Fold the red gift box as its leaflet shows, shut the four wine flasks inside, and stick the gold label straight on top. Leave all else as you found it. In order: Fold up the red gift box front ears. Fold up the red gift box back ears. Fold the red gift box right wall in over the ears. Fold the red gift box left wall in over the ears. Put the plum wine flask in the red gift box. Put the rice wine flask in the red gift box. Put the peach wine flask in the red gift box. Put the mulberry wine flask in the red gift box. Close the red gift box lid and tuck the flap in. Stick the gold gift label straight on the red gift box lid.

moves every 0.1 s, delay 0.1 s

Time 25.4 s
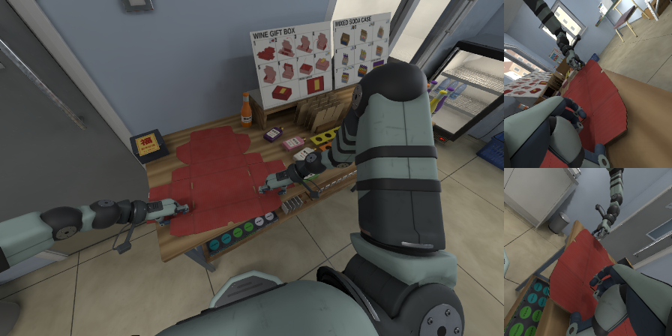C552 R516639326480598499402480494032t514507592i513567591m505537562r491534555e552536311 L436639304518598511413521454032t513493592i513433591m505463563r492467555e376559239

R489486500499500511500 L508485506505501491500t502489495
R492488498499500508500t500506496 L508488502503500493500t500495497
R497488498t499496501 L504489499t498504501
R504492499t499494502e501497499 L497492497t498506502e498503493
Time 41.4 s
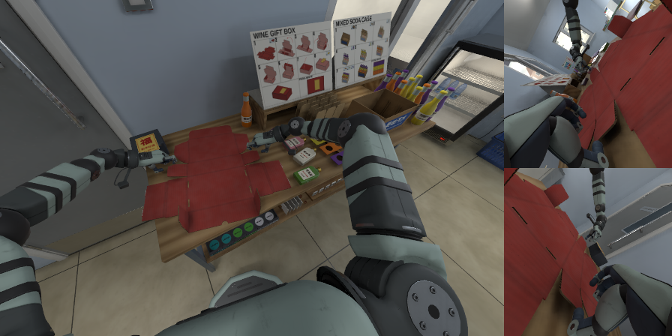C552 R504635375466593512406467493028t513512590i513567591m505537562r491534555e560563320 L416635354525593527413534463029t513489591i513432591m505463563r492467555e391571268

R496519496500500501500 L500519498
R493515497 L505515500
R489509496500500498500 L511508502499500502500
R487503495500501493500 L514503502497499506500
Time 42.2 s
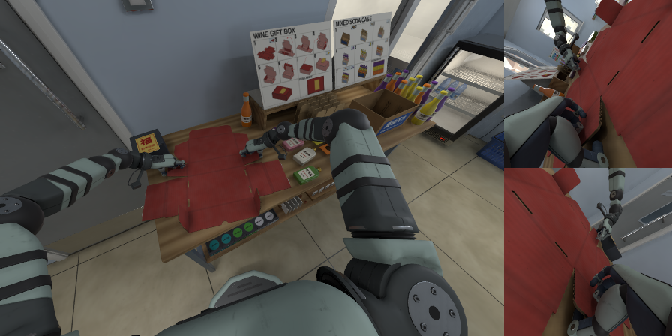C552 R499643373483598513401484495028t513511590i513567591m505537562r491534555e550561320 L420643355509598520410516459029t513489590i513432591m505463563r492467555e395570273

R497492498501503480500 L504491500491497518500
R497493498501503480500 L504492500491497519500
R496493498501503480500 L505492500491497518500
R496494498501503480500 L505493500491497518500
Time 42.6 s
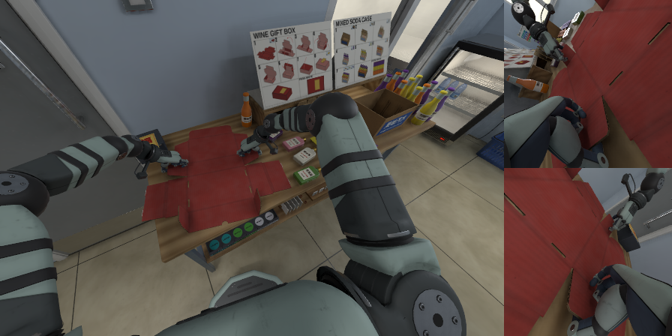C552 R498641374512598514401512499029t513511590i513567591m505537562r491534555e537550317 L421641355483598507411487455029t513489591i513432591m505463563r492467555e404559278

R495493498501503480500 L505493501492497518500
R494493498501503482500 L507493501493497516500
R488488496500501496500 L513488502498498504500
R482483494500500511500 L519484503504500490500t500499500
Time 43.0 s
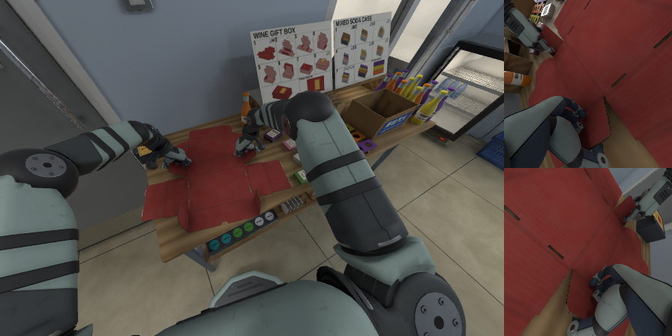C552 R496638373537592514407537503029t513511590i513567591m505537562r491534555e524547312 L422638355461592496419463455029t513489591i513432591m505463563r492467555e418553283

R480483493500501518500 L521484504509500483500
R479486493500501520500t499500500 L522486504510499482500
R479490494500501520500 L521490504510498483500
R480494494500502520500t499501500 L521494505510498483500t501500500
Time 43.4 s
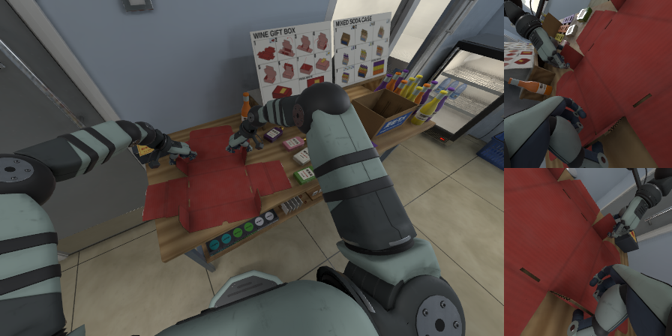C552 R488632372516598514401516504029t513511591i513567591m505537562r491534555e529543312 L430632358480598505414485451028t513489591i513432591m505463563r492467555e411552280

R481497494500503520500t500501500 L520497505510498483500
R482499495501503521500 L518500504510497482500
R484502495502503521500 L516503503511497482500
R487506496502503520500 L514506502512497483500
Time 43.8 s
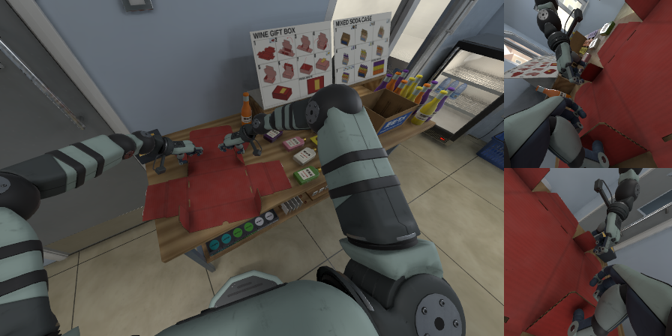C552 R479631370488598514401487508028t512511591i513567591m505537562r491534555e536545315 L439631360504598518416513448028t513489591i513432591m505463563r492467555e402558276

R490508496502503520500 L511509501512497484500
R493510497502502519500 L508510501511498485500e487536492
R495512498502502513500 L505512500508498490500
R497513499501502506500 L503513500504498495500
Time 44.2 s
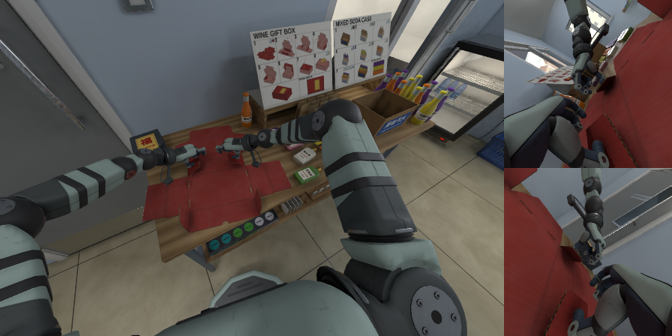C552 R473635369460590519410457511028t512511591i513567591m505537562r491534555e542555319 L445635362527589536425543449028t513489591i513432591m505463563r492467555e395570273

R498510498 L502510499t500500499
R499506498 L502507499
R500503499501500501500
R500500499 L501500499t499501500
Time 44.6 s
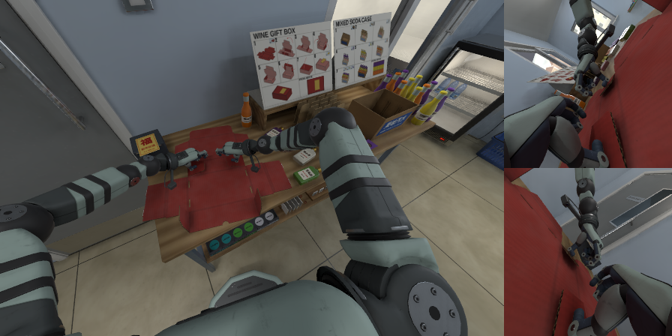C552 R472639368457588520412455512028t512512591i513567591m505537562r491534555e542560320 L446639362529588538427546449028t513488590i513432591m505463563r492467555e395576272

R500490498500499499500t501499499 L502490498499501500500
R500478495498497497500 L503478497498503501500
R502466491498494496500 L502466493496506502500t500501500
R507461487497492495500t500499500 L501461486495508503500
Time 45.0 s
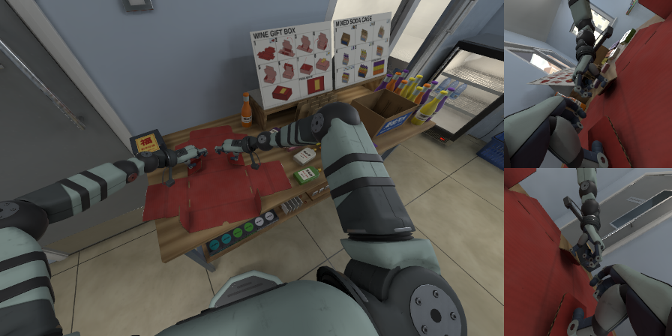C552 R472633367459589518411456510028t514512590i513567591m505537562r491534555e542556319 L447633361529589535425544450028t512489590i513432591m505463563r492467555e395573272

R518470481496490494500 L494470474494510504500
R530485475496489492500 L487484463493511505500
R538497472497489492500 L480497458493511506500
R542503474497489492500 L475503458493511506500
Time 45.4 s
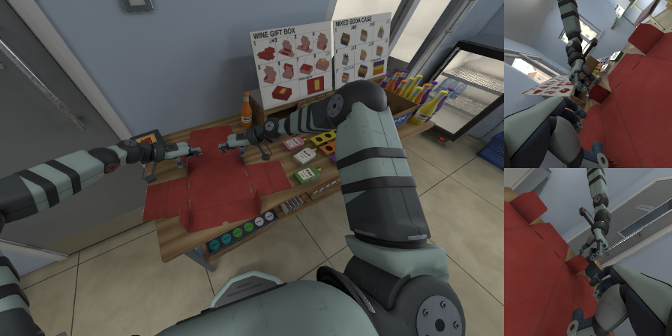C552 R481623359465593508406465499029t513511591i513567591m505537562r491534555e545544315 L443623350527593523416535458029t513489591i513432591m505463563r492467555e391561267

R546509481497490492500 L469509461493510505500e488495482
R548512489498491493500 L464512467495509505500
R550516497498493493500 L459516473496507505500
R550518502499494494500 L456517478496506505500
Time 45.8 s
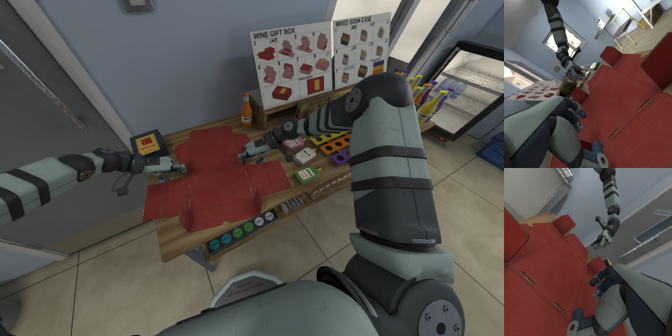C552 R497626352474596501404474488029t513511591i513567591m505537562r491534555e552540313 L431627336523596513409526467029t513489591i513432591m505463563r492467555e386557259

R551520504499495494500 L454519480496505505500
R550519504500495494500 L454519481497505505500
R546519504500495495500 L458519482497505505500
R539518503500496496500 L465519484498504504500
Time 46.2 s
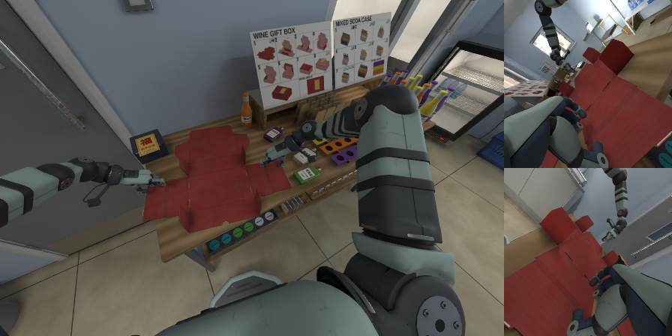C552 R519634353482598498404482481029t513511591i513567591m505537562r491534555e559546315 L412634327518598507405519473029t513489591i513432591m505463563r492467555e384557256

R525519502499498497500 L479518490499502503500
R511518500 L491517495499501502500
R502513499 L498514498
R500509499 L500509499
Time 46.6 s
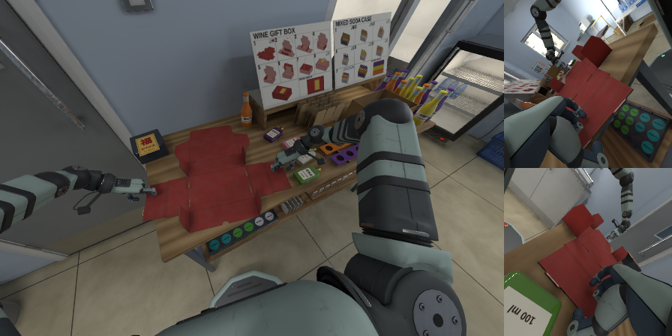C552 R530643354486599496404486477029t513511591i513567591m505537562r491534555e564553317 L401643323513599503404514477029t513489591i513432591m505463563r492467555e384560258

L501504499
Rt499500500
R499503499500500500500
hold
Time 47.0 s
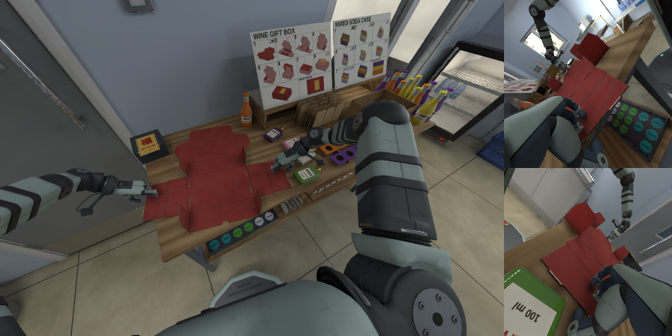C552 R530644354487599497404486477028t513511590i513567591m505537562r491534555e564555318 L401645323513599504404514477029t513489591i513432591m505463563r492467555e384562259

hold
hold
R495502498 L507497501
R490501496 L514495503
R486501495 L518495504
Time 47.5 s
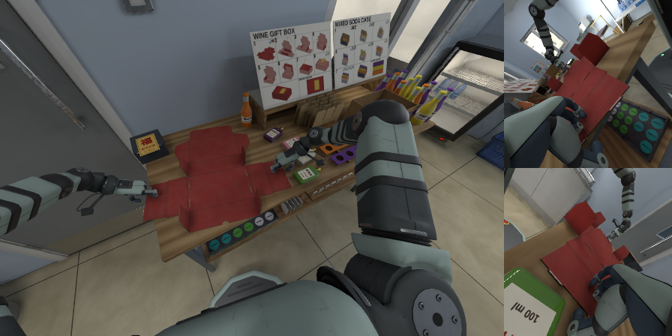C552 R530644354487599497404487477028t513511590i513567591m505537562r491534555e563554318 L402645323513599504404514477029t513489591i513433591m505463563r492467555e384562259

R485501494 L517497503
R488501495 L510498501
Lt500497499
L506500500t500494498
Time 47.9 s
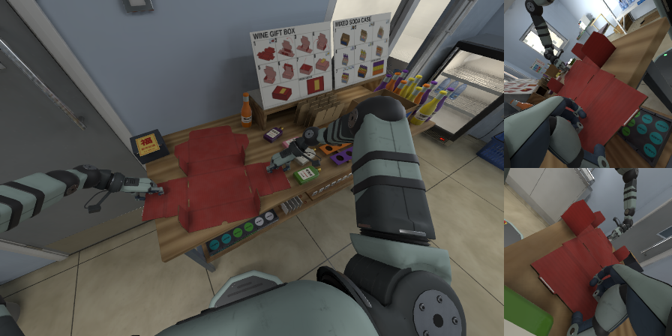C552 R526644353488599498403488477033t512507591i513567591m505537562r491534555e560552318 L407643325513599504404513476033t513494592i513433591m505463563r492467555e385560260

Rt500506499 Lt500493498
R493502496t500507499 Lt500492498
R493499496t500508499 L506499500t500491497
R493495496t500509498 L507497500
R492492496 L508493500t500490496
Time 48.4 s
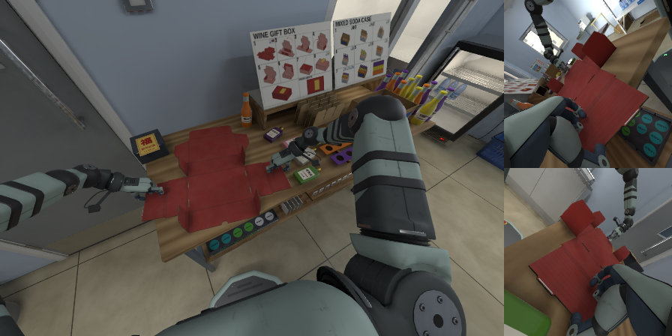C552 R526643353488599497403488477033t513506592i513567591m505537562r491534555e560552317 L407643324512599503404513476032t514493592i513433591m505463563r492467555e385560259

R492490496t500511496 L508490500t499490495
R492491496t499511495
Rt498512494 Lt498490494
Rt497512494 L508499500t497490494
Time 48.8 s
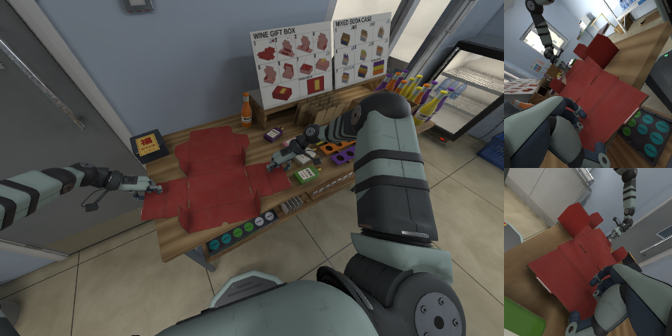C552 R526641353488599497403488478032t515507593i513567591m505537562r491534555e560550317 L407641324512599503404513476031t514491592i513433591m505463563r492467555e385558259

Rt497512493 Lt497490493
R490497496t497512493 L509498501501502498500t497490493
R489493496499499505500t497512492 L509494501501502496500
R489488496499498508500t497512492 L510489501502502493500
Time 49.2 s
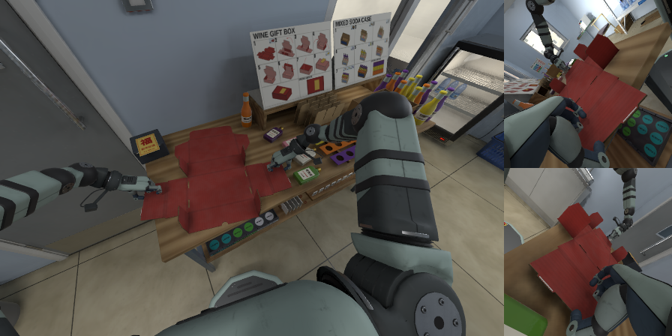C552 R526640353488599497403488478030t514509592i513567591m505537562r491534555e560550317 L406640324513599504404513476029t514490592i513433591m505463563r492467555e385558258

R488486496498498510500 L511487501503501491500t497491493
R486486496498499511500t496511491 L512487501503502490500
R485490496498499510500t496509493 L512491501502502491500
R487495497498499507500 L510497502501502493500t497495495
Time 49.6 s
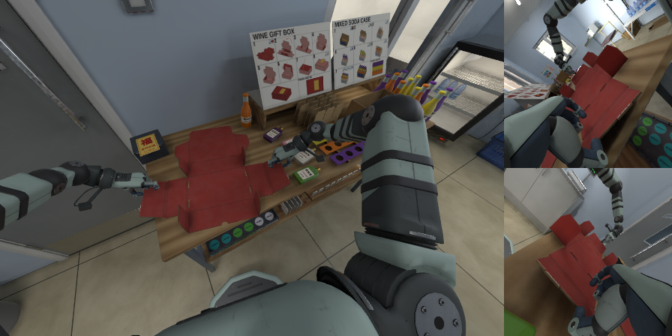C552 R525634354477597495405476478024t513516589i513567591m505537562r491534555e565551317 L407634325523597507406524476024t513485589i513433591m505463563r492467555e382560257

R497501500498499505500t497502496 L500503500500501495500
R507505503498499504500t498498499 L490506498500501496500t498502498
R513507505t498494500 L485508497t499505500
R515505502t501491503 L486505494t501508502
